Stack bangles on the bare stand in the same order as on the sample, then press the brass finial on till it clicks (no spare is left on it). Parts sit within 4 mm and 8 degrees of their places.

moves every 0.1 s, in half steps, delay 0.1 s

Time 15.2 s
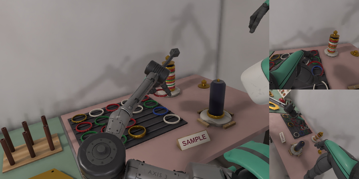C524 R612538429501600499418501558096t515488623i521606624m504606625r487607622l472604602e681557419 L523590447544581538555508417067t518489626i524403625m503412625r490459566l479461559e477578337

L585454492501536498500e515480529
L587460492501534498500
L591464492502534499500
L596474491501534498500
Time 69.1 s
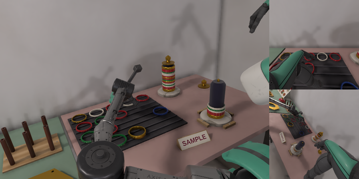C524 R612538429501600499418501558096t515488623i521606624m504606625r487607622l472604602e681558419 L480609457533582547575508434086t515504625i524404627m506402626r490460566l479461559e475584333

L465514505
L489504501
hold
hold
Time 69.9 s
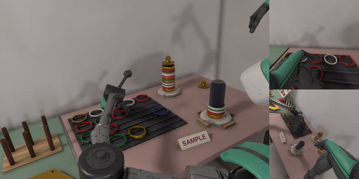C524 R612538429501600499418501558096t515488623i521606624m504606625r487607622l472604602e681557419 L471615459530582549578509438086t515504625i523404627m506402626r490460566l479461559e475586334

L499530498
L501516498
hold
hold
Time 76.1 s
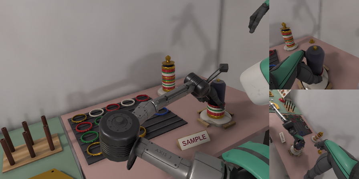C524 R612538429501600499418501558096t515488623i521606624m504606625r487607622l472604602e680558419 L573606441559580510507508401069t518489626i523401626m504409626r490460566l479461559e484577354

L492430500t500502500
L494410500e512466495
L494400498t499508499i500498499m501495499e513462497
L477408492t498511499i501498499m502495499e504472486
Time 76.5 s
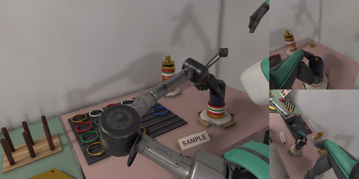C524 R612538429501600500418501558096t515488623i521606624m504606625r487607622l472604602e681557419 L572588441558580511507509401074t518492626i523400626m504406626r490460566l479461559e485571353

L452434485t497511499
L424462475500496500500t498507499i501500500
L406498466500490500500i500502500m501500500
L398516464500486500500i500503500e464528420
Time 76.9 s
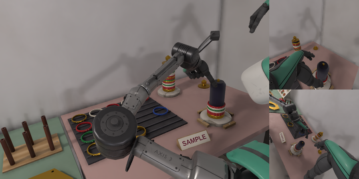C524 R612538429501600499418501558096t515488623i521606624m504606625r487607622l472604602e681557419 L560580437558581512509508401087t516502625i524399625m506403625r490460566l479461559e483571347

L400522465499482502500t499501500i500504500
L402524465499480502500i500502500
L402528465499478502500
L402530465498476501500
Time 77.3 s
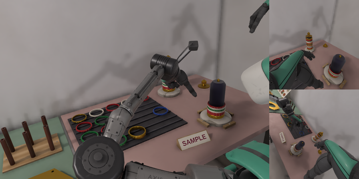C524 R612538429501600499418501558096t515488623i521606624m504606625r487607622l472604602e681557419 L538584430555581520522509403086t515504625i524403625m506403625r490460566l479461559e476578330

L402530465498476501500
L404530466499474502500
L404530466499474502500
L404530466500474500500
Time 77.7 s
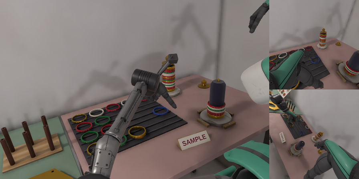C524 R612538429501600499418501558096t515488623i521606624m504606625r487607622l472604602e681557419 L514592422550581531542509410086t515504625i524403625m506403625r490460566l479461559e474587310

L404532466500474500500
L404532466499474502500
L405532468498474501500
L405534468498474501500
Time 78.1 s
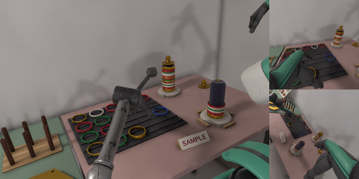C524 R612538429501600499418501558096t515488623i521606624m504606625r487607622l472604602e681557419 L496598416544581539557509418086t515504625i524403625m506403625r490460566l479461559e476591299

L404534466499474502500e516520455
L404534466499476502500e515520461
L403534468499478502500e513516466
L403532468500480500500e512510472
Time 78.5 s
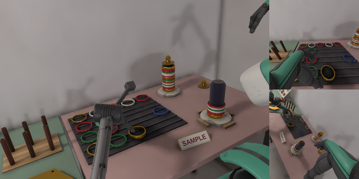C524 R612538429501600499418501558096t515488623i521606624m504606625r487607622l472604602e680558419 L475606409535582545571508430086t515504625i524403625m506403625r490460566l479461559e480595289

L408532467500484500500e511508476
L420528472499488502500e506506485
L437524479499492502500e505506491
L466514489
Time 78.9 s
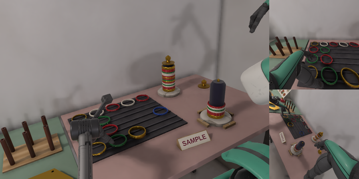C524 R612538429501600499418501558096t515488623i521606624m504606625r487607622l472604602e681557419 L455613402530582549578509438086t515504625i524403625m506403625r490460566l479461559e482597284

L488504497
hold
hold
L499522496
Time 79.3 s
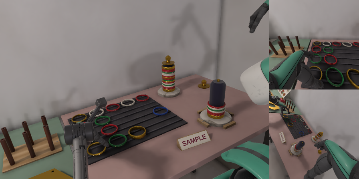C524 R612538429501600499418501558096t515488623i521606624m504606625r487607622l472604602e681558419 L453613402530582549578509438086t515504625i524403625m506403625r490460566l479461559e482597284

L498542493
L498542493
L499530498
L502516501
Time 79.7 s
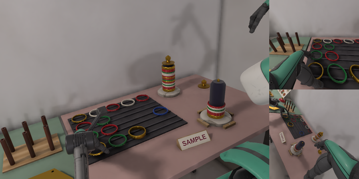C524 R612538429501600499418501558096t515488623i521606624m504606625r487607622l472604602e680558419 L453621401530582549578509438086t515504625i524403625m506403625r490460566l479461559e483598282

hold
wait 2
Lt501496500m498506500
Lt502488501
Lt502488501m498506500
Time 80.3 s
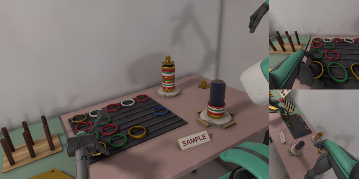C524 R612538429501600499418501558096t515488623i521606624m504606625r487607622l472604602e681558419 L453622401529582549578509438082t515501625i524403625m505406625r490460566l479461559e484598282

Lt502488501m499505500
Lt501491500m499505500
Lm500504500
Lt501494500m500505500
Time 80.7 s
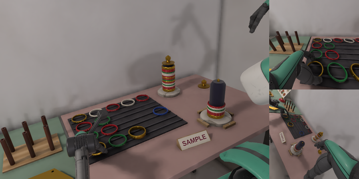C524 R612538429501600499418501558096t515488623i521606624m504606625r487607622l472604602e681558419 L453622401529582549578509438068t517489626i524403625m503411625r490460566l479461559e484598282

Lt500493500
hold
hold
L502482501
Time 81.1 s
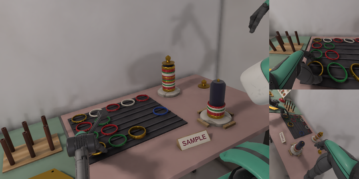C524 R612538429501600499418501558096t515488623i521606624m504606625r487607622l472604602e681558419 L453622401529582549578509438067t518488626i524403625m503410625r490460566l479461559e484598282

L510462503
L527438507
L548424515500502500500
L565422522500508500500
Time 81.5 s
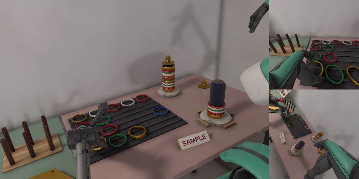C524 R612538429501600499418501558096t515488623i521606624m504606625r487607622l472604602e680558419 L457612402530582549578509438066t518488626i524403625m503410626r490460566l479461559e482597284

L580430528500514500500
L587436530500518500500
L591442531501522498500
L595450530501524498500
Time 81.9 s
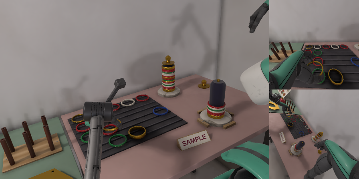C524 R612538429501600499418501558096t515488623i521606624m504606625r487607622l472604602e681558419 L472599407534582547573509432066t518488626i524403625m503410626r490460566l479461559e480595289

L597456532500524500500
L597458532500524500500
L599460533501526498500e485472556
Re502498499 L601464534501526498500e489466557
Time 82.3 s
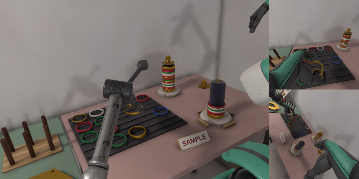C524 R612538429501600499418501558096t515488623i521606624m504606625r487607622l472604602e680558419 L492590414541582540560509420066t518488626i524403625m503410626r490460566l479461559e476591299

L600466535501528498500e492466560
L602472536501528498500e495468565
L602474538501526498500
L602476536501526498500
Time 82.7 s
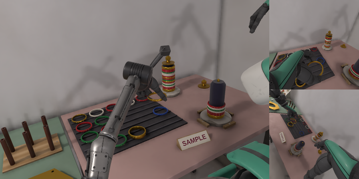C524 R612538429501600499418501558096t515488623i521606624m504606625r487607622l472604602e681558419 L514583421549581531543508410066t518488626i524403625m503410626r490460566l479461559e474584312

L605478535501526498500
L605480535502524499500e513470576
L604484536502524501500e519466576
L604486536501522498500e523470577
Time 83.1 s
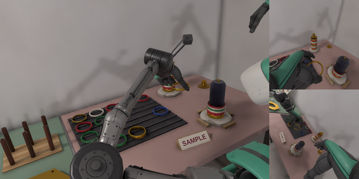C524 R612538429501600500418501558096t515488623i521606624m504606625r487607622l472604602e681557419 L537578429555581521525508404066t518488626i524403625m503410626r490460566l479461559e476577328

L606490537501520498500e530472581
L606492537502516499500e535474578
L603496534502514501500e538476573
L586498527e538478560
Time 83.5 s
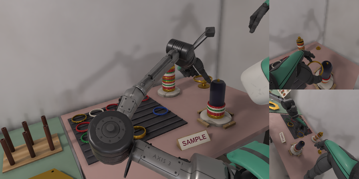C524 R612538429501600499418501558096t515488623i521606624m504606625r487607622l472604602e681557419 L560576437557581513510508401066t518488626i524403625m503410626r490460566l479461559e482570345

L565500522501502498500e530482541
L534498511
L512500503
hold
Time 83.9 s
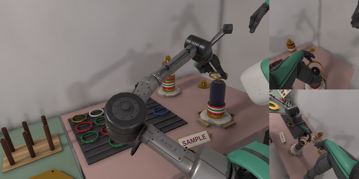C524 R612538429501600499418501558096t515488623i521606624m504606625r487607622l472604602e681558419 L574576441558581510506508401066t518488626i524403625m503410626r490460566l479461559e489567355

hold
hold
hold
L500514500
